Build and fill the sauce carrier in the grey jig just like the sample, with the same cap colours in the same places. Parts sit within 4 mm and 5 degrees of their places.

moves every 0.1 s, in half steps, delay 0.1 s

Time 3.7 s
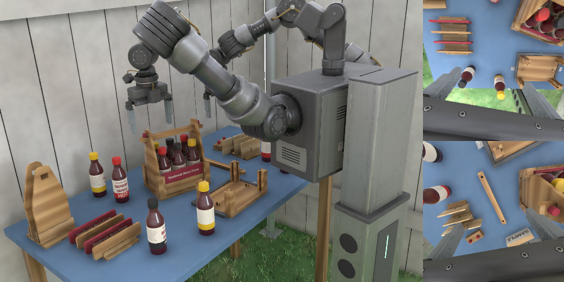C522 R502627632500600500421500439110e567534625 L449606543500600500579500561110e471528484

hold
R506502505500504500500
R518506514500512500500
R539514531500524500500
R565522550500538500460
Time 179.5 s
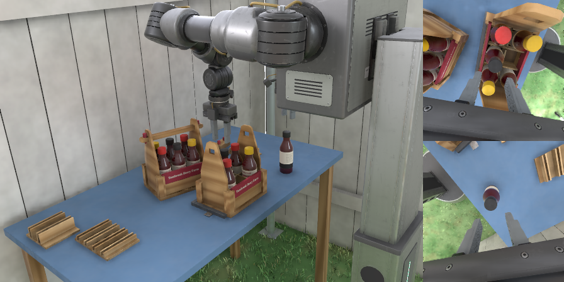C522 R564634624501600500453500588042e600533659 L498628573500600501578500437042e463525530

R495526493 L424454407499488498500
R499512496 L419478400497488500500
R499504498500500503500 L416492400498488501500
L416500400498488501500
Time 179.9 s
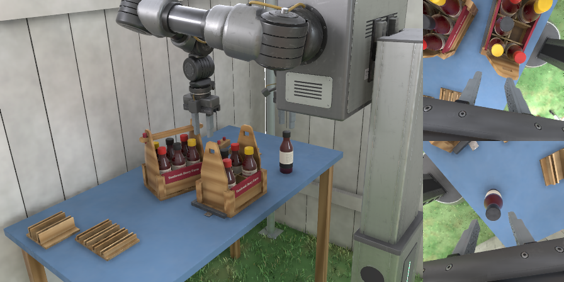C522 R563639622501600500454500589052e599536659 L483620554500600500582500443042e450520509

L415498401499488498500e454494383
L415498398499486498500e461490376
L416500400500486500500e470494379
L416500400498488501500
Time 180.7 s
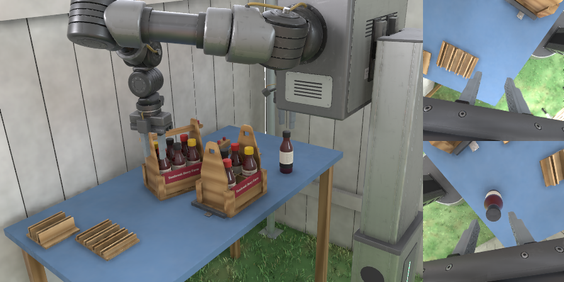C522 R563639622500600500454500589052e600537659 L450620515501600500591499459042e439522460

L474500470498496501500
L488500486
hold
hold
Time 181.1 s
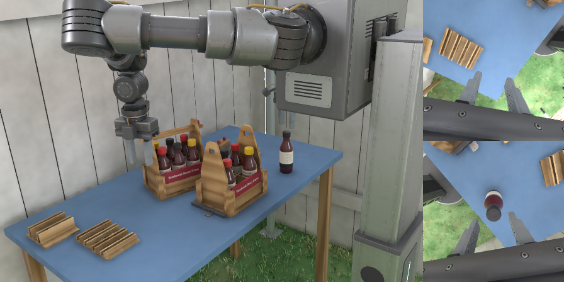C522 R563639622500600500454500589052e600537659 L445620509501600500592499461042e440522456

hold
hold
hold
R500510500
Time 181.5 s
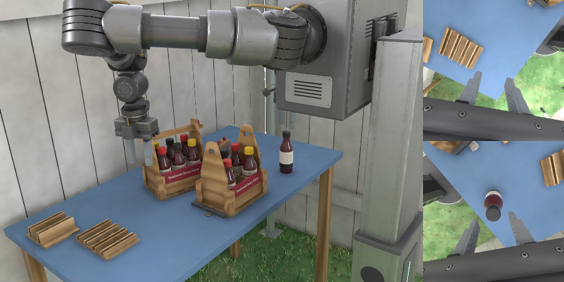C522 R563639622500600500454500589052e600537659 L445620509500600500592500461042e440522456

R500524500502500499500
R500536500
R499540498
R500536500e503536498
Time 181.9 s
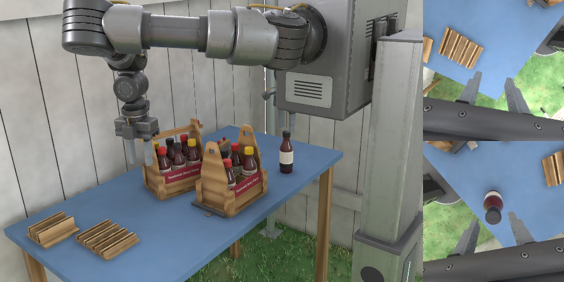C522 R563644622500600500454500589052e598541658 L445620509500600500592500461042e440522456

R502526499e509532499
Re509520499
R500504500
hold
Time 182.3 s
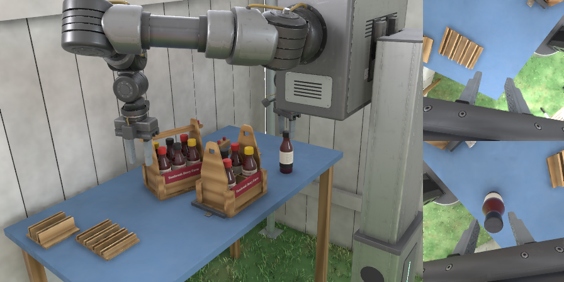C522 R563649622500600500454500589052e599546658 L445620509500600500592500461042e440522456

R500500500500500500460
R500500500500500500460
R500500500500500500460
R500500500500500500462
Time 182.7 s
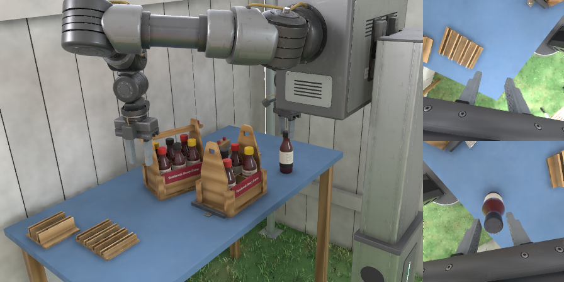C522 R563649622500600500454500589031e599546658 L445620509500600500592500461042e440522456

hold
hold
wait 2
R500484500
R498464497
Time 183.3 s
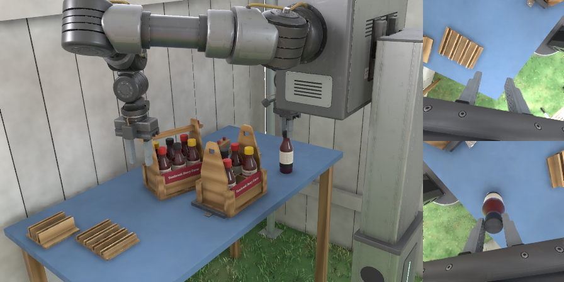C522 R563648622500600500454500589030e599545658 L445620509500600500592500461042e440522456

R488432486500498500500
R476406473500494500500
R462392461500492500500
R455392451500490500500e438416482
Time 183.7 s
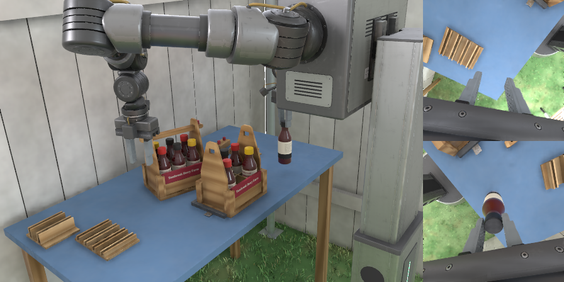C522 R559632618501600500451500587030e594534657 L445620509500600500592500461042e440522456

R453392448500490500500e435412475
R451392449500490500500e438410468
R453394448501490502500e446408465
R453394448500490503500e454410459
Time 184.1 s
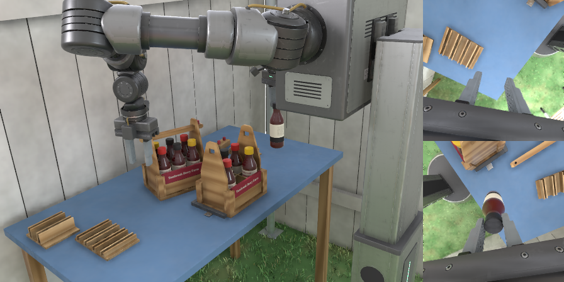C522 R550611607501600500445500583030e582516651 L445620509500600500592500461042e440522456

R454394449501488502500e461408456
R453392448500488500500e465408451
R451396444500488500500e466416446
R444408439500488500500e462426443
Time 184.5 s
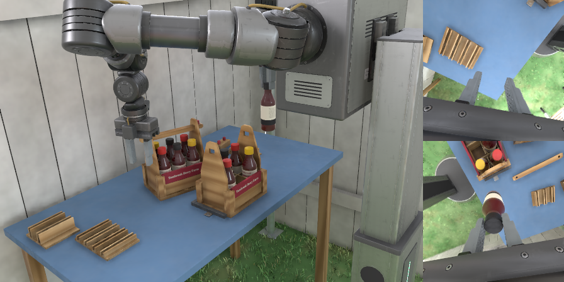C522 R540590597501600500438501579030e574498642 L445620509500600500592500461042e440522456

R432440428501486502500e439452435
R421474416500484503500e419478428
R420512412498482501500e408504426
R425540419500484500500
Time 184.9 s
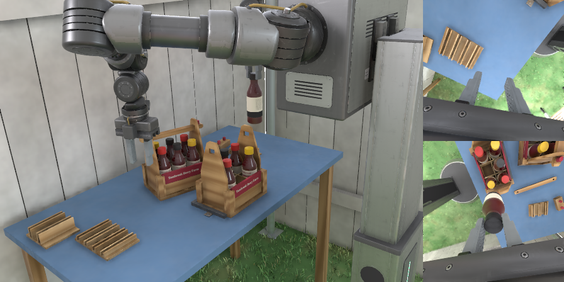C522 R528582583500600500431500573030e564492631 L445620509500600500592500461042e440522456

R436570430500486500500
R449590443498488501500
R469606463498492501500
R484614482
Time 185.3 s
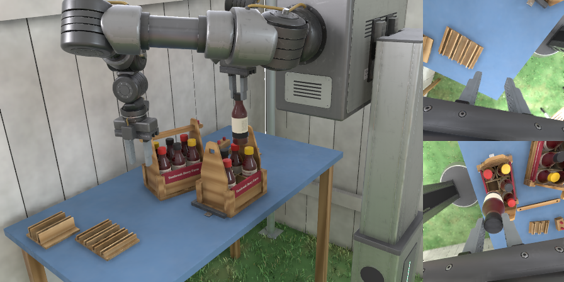C522 R515600569500600500424500565030e543506617 L445620509500600500592500461042e440522456

R497604495
R500588500
R501560502500500500500
R504538502
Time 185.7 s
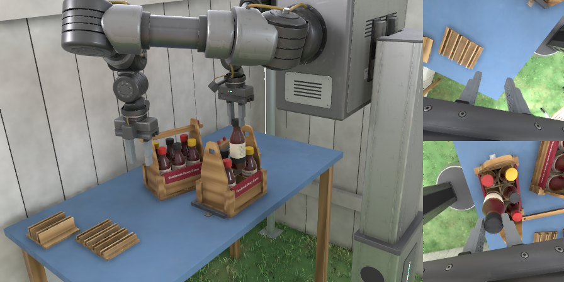C522 R514619568500600500424500565030e538521615 L445620509500600500592500461042e440522456

R503516500
hold
hold
hold
R501508502
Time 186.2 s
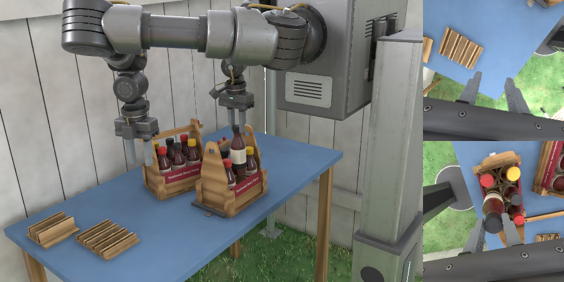C522 R514621568500600500424500565030e538523615 L445620509500600500592500461042e440522456

R501518502
R502524499
R502522499
R502528499e494518492
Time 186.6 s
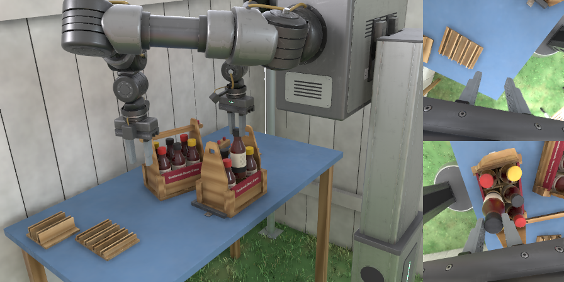C522 R514626568500600500424500565030e537526615 L445620509500600500592500461042e440522456

R500536500e494526492
R500548500e493534490
R503558500e495546493
R500560500
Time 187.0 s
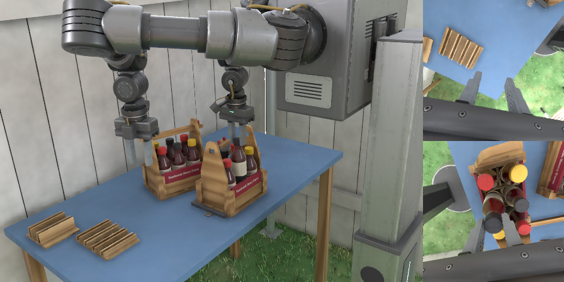C522 R514634568500600500424500565030e536531614 L445620509500600500592500461042e440522456

R502560499
R502544499
R502526499
hold
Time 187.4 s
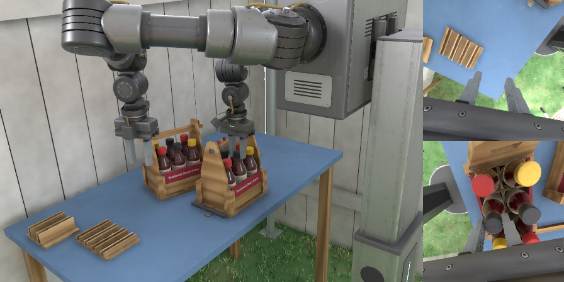C522 R514646568500600500424500565030e536541613 L445620509500600500592500461042e440522456

R503502500
hold
hold
R500500500500500500512
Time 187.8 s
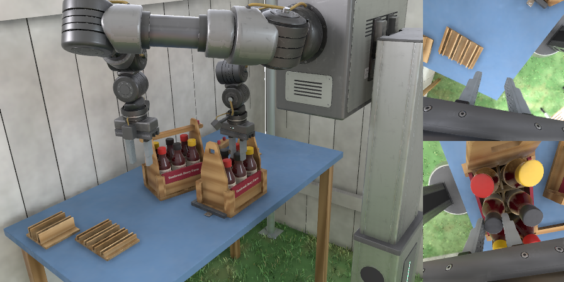C522 R514646568500600500424500565030e536542613 L445620509500600500592500461042e440522456

hold
hold
hold
hold
